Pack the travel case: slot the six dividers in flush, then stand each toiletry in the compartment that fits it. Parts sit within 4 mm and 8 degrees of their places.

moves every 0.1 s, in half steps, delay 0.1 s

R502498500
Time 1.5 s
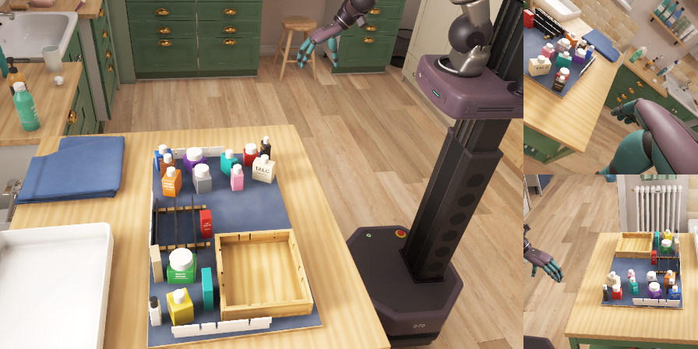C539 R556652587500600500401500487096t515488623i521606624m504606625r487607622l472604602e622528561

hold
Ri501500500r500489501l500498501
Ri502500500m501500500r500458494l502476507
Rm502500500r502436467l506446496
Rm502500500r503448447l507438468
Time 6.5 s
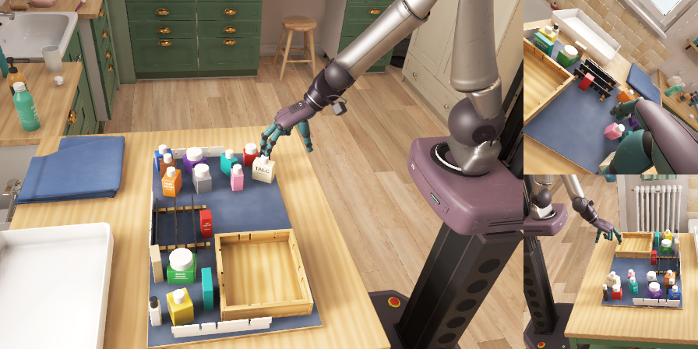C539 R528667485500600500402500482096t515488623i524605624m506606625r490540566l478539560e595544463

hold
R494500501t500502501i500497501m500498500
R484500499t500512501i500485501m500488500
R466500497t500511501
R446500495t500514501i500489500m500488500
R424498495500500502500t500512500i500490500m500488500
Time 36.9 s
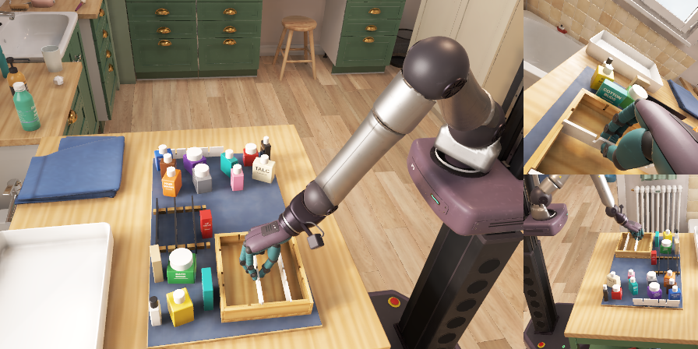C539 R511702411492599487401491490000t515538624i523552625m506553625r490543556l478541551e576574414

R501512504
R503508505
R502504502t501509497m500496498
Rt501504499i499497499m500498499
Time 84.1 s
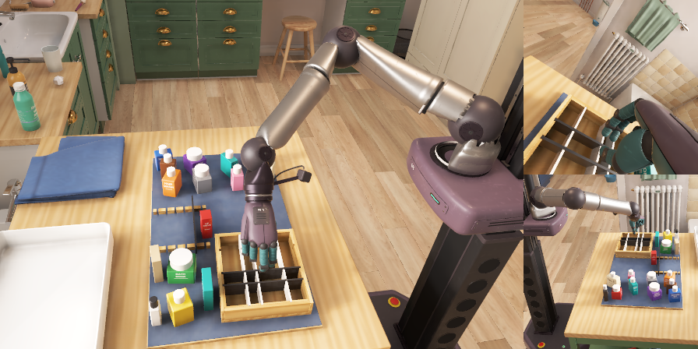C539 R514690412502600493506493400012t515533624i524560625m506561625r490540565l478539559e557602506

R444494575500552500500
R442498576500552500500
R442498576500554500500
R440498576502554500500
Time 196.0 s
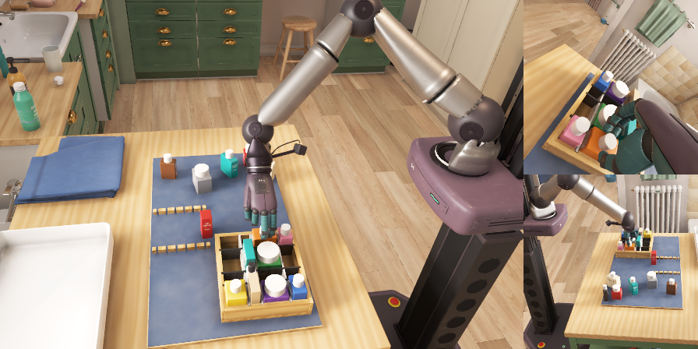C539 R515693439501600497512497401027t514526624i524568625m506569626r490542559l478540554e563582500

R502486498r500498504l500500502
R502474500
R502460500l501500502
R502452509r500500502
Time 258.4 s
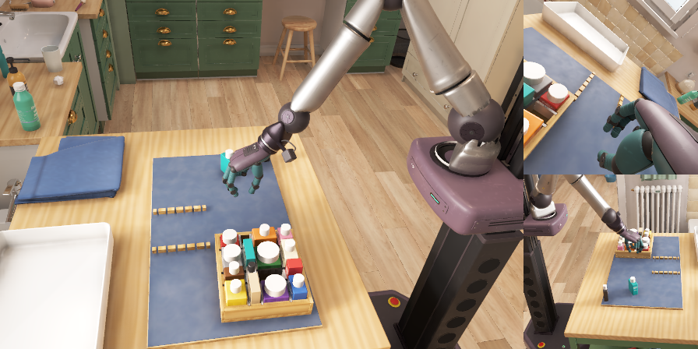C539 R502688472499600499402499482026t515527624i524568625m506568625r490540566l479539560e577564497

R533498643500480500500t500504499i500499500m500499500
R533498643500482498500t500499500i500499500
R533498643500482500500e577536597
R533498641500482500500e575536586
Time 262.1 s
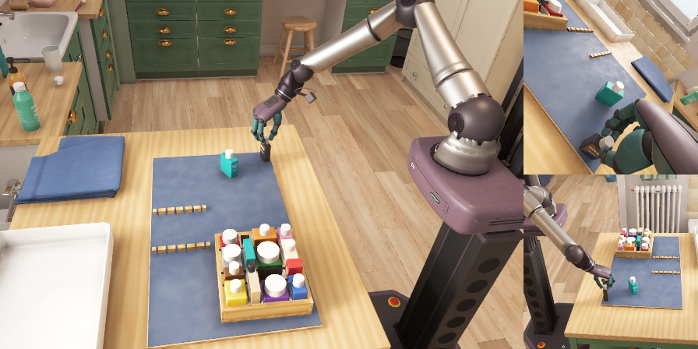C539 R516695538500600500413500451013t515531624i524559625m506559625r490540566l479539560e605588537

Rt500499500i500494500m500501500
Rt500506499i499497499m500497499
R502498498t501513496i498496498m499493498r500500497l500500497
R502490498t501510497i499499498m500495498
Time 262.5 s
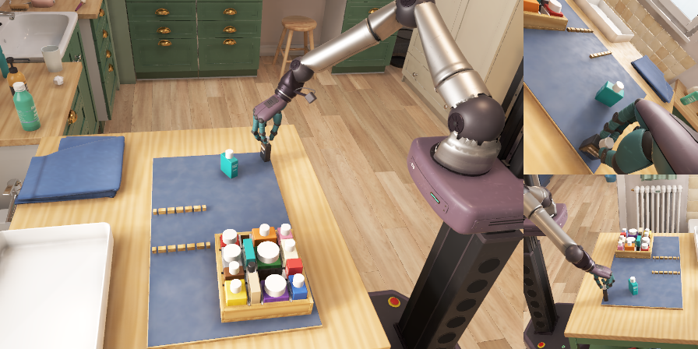C539 R516695538500600500413500451010t515531624i524556626m506558625r490540566l479539560e605588537

R503478496t501510497i499497498l501500497
R500456490t501510497i499495498m500494497r500500497l501501497
R500434482t501511497i499494498
R496412458500502500500r500500497l500500498
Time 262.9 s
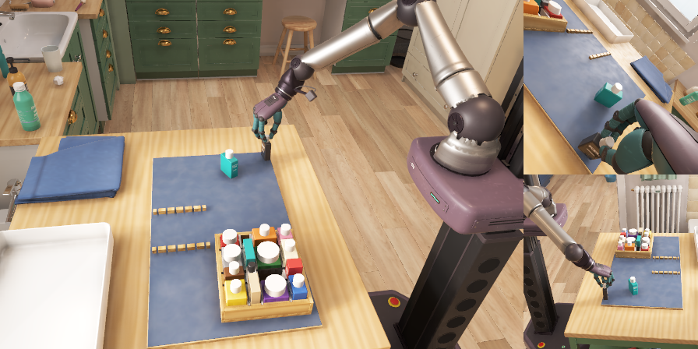C539 R516691538500600500413500451009t516533624i524557625m506558625r491540562l479540555e606584535

R494400436500504500500r500500497l500500498
R490404404500508500500l500500498
R489418384500508500500
R487442369500510500500r499501498l500501498
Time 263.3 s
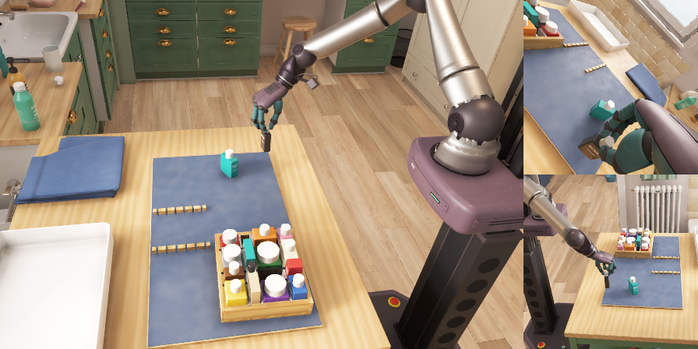C539 R515676528500600500411500454009t516533624i524557625m506558625r491540559l479540553e607571527

R485464362500510500500t501513496i498494498m499493497
R485480360500510500500
R485490358500510500500t501514495i498493497r500501499l500501499
R485496358500510500500
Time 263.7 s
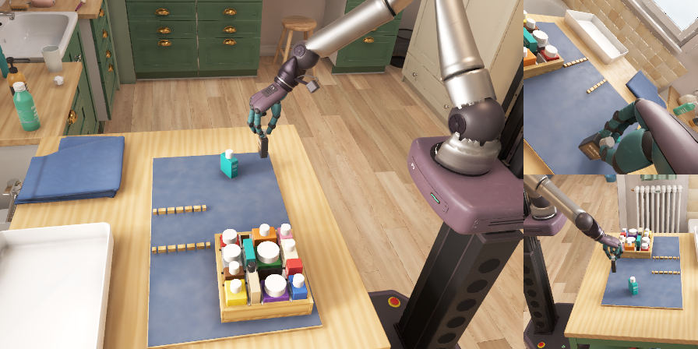C539 R512671509500600500409500458008t516533624i524557625m506557625r490541557l479541552e604563519

R485498358500510500500t500510497i499494498m500494497r500502499
R487498361500510500500
R487498359500510500500
R487498361500510500500
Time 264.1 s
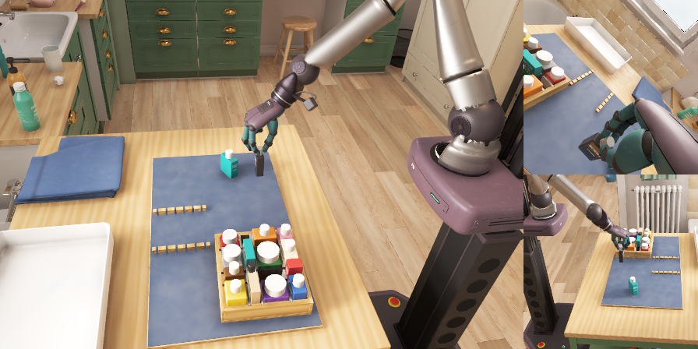C539 R509670487500600500407500463008t516533624i524557625m505557625r490542556l478542551e597557507

R485498360500510500500
R485496360500510502500
R487496361500510502500
R488496363500508502500
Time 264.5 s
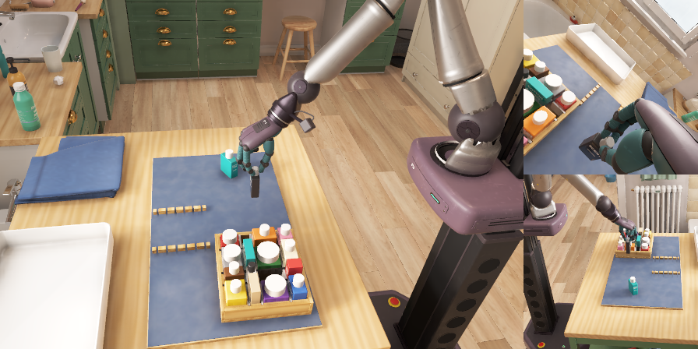C539 R506671462500600500405500469008t516533624i524556625m505557625r490543556l478542551e587551485

R487496371500508500500
R489498390500508500500
R491500413
R495512442t499511497
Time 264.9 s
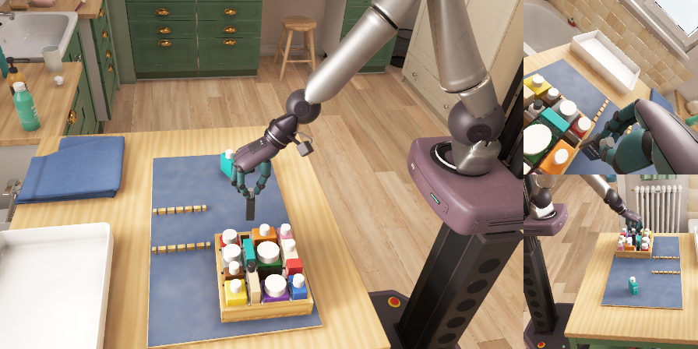C539 R505671444501600500404500473008t516533624i524556625m505557625r490543556l478542551e583550470

R498524469
R500542488
R500552498
R502548500
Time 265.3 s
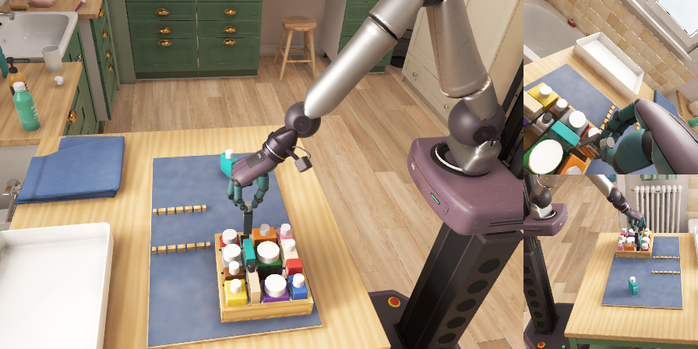C539 R504675437500600500403500474008t515533624i524556625m505557625r490543556l478542551e579553463

R502536500
R502520500t500512496
hold
Rt500513496
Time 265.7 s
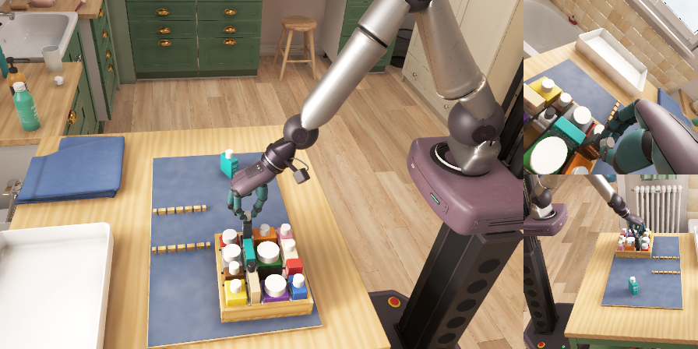C539 R504680436500600500403500474008t515533624i524556625m505557625r490543556l478542551e575555464

Ri499494498m500493497
R502500500500502500500
hold
hold
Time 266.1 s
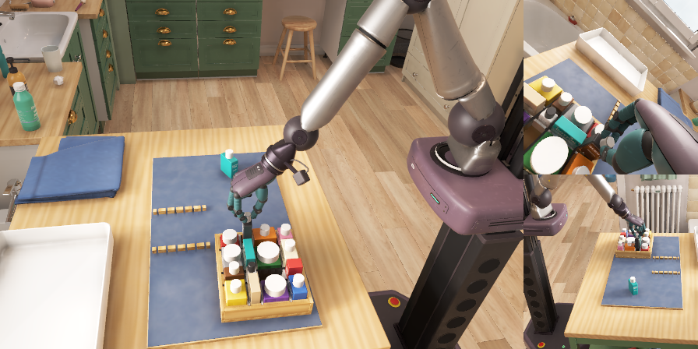C539 R504681436500600500403500475008t515533624i524556625m506558625r490543556l478542551e575555464

R502498502
Rt500514495
hold
R501498504i498493497m500492496
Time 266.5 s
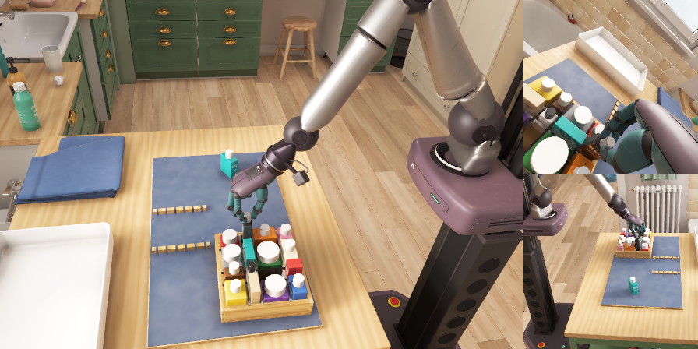C539 R504681436500600500403500475008t514534624i524556625m506558625r490543556l478542551e575555463

R501498506t501515495
hold
hold
hold
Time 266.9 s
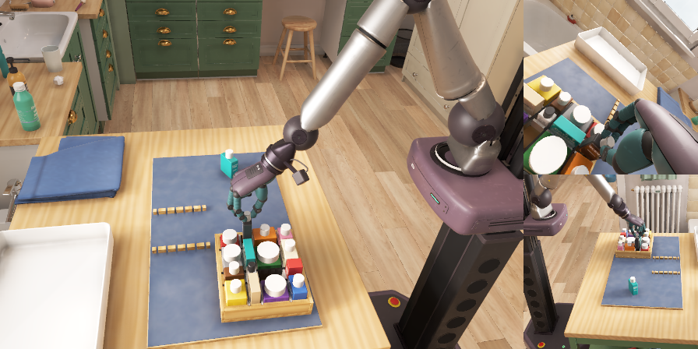C539 R504681437500600500403500475008t514534624i523556625m506558625r490543556l478542551e575555464

hold
R504500501502498502500
R504506501503492505500
R504510499505490505500
R502512500503492505500
R502512500
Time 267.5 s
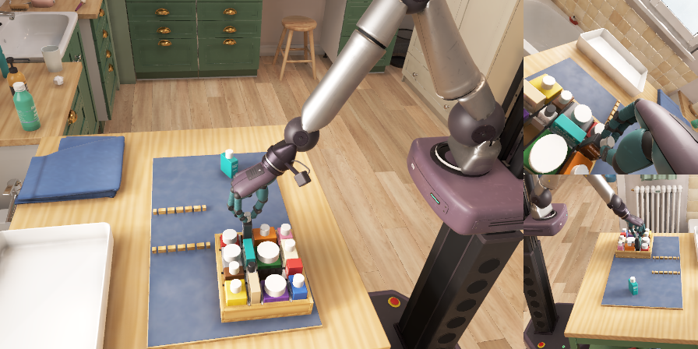C539 R504682437498600502404499471008t514534624i523556625m506558625r490543556l478542551e574556465

R502512502
R502514500
R502514500
R502514500
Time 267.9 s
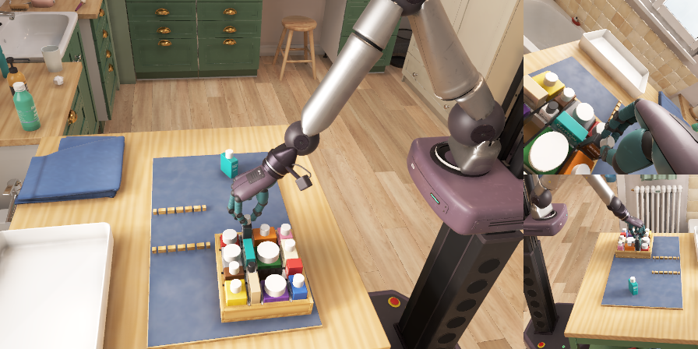C539 R504684437497600502405498470008t514534624i523556625m506558625r490543556l478542551e572558466

R502514500
R502514502
R502514502
R502514502
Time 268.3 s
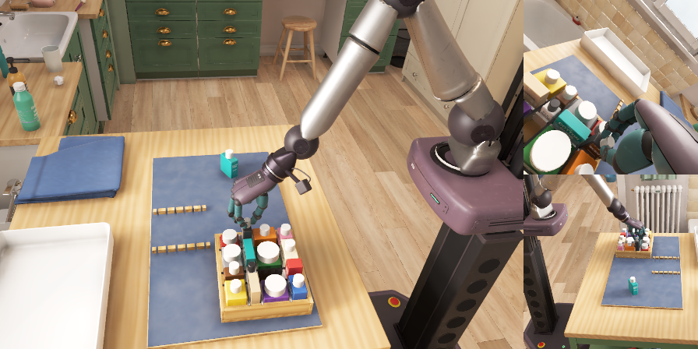C539 R504687437497600502405498470008t514534624i523556625m506558625r490543556l478542551e570560467

R502514502
R502514500
R502514500
R502514500
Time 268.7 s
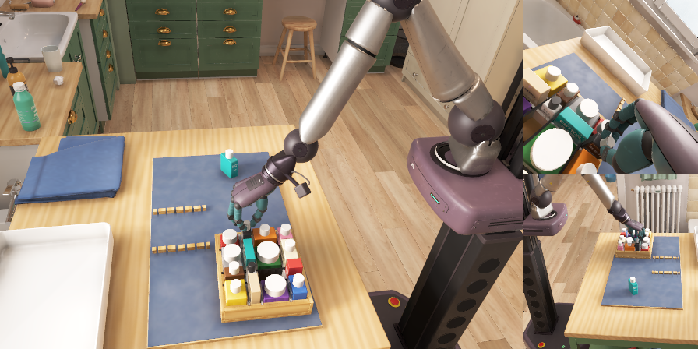C539 R504689437497600502405498470008t514534624i523556625m506558625r490543556l478542551e568561467

R502514500
R502514502
R502512502
hold
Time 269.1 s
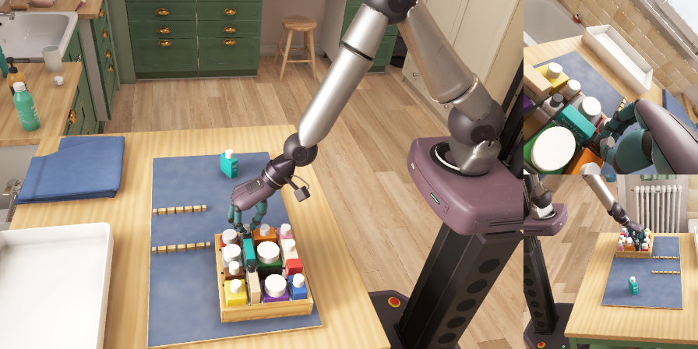C539 R504692437497600502405498470008t514534624i523556625m506558625r490543556l478542551e567563468

R502504500
Rt501508498i499497499m500496498
Rt499500500i500499500m500499500
R502498500t500498500i500502500m500502500
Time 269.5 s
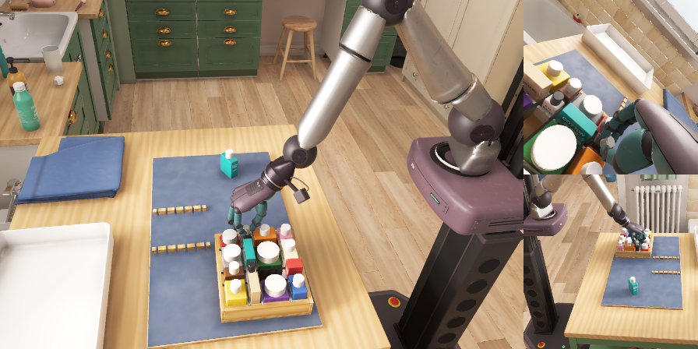C539 R504693437497600502405498470009t515533624i523557625m506558625r490543556l478542551e566564468

Rt500496500i500504500m500504500
Rt500496500i500505500m500505500
hold
Rt500499500i500504500m500504500r500500503l500500502
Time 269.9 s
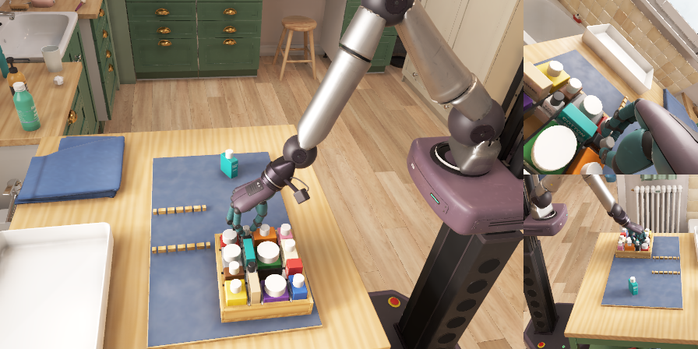C539 R504693437497600502405498470016t514530624i523560625m506562625r490543556l478542551e566564468

Ri500503500r500499504l500499503
Rt501500500i500503500r500498507l501498506
hold
Rm501500500r500500504l500500503
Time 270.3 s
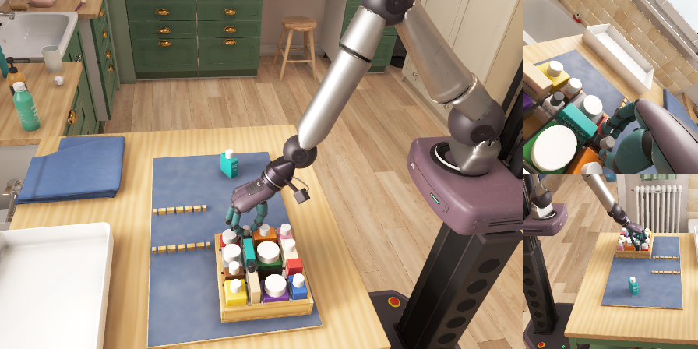C539 R504693437497600502405498470021t514528624i524564625m506565625r490541560l478540554e566564468

Rr500500502l500500502
R502498498r500500502l500500502
Rl501499502
Rl500500501
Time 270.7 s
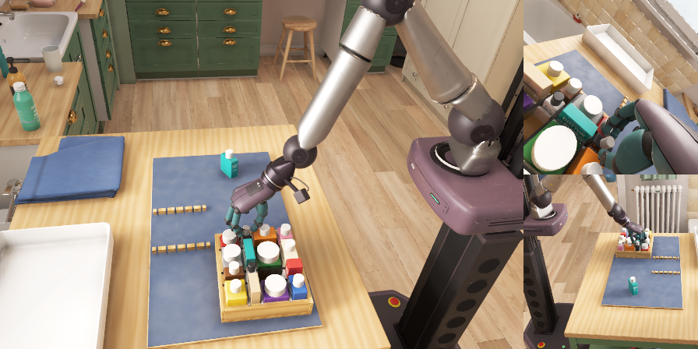C539 R504693437497600502405498470022t515528624i524565625m507565625r490541565l479540558e566564468

Rr500499501l500500501
R502500502
hold
R502498502
R502490500
R502478500
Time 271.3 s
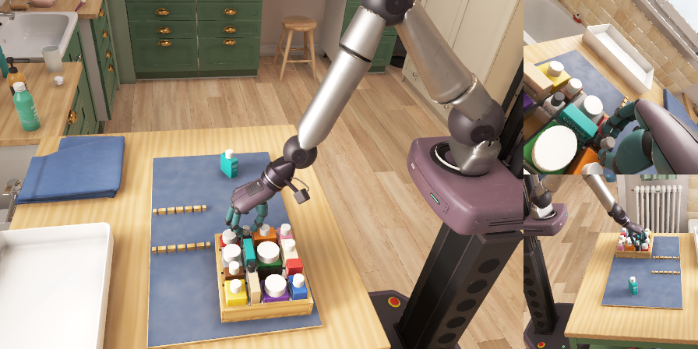C539 R504693437497600502405498470022t515528624i524565625m507565625r490540566l478539560e566564468

R503458505
R500444510500502500500
R496442528500506500500
R492454549500512500500t500496500i500505500m500505500
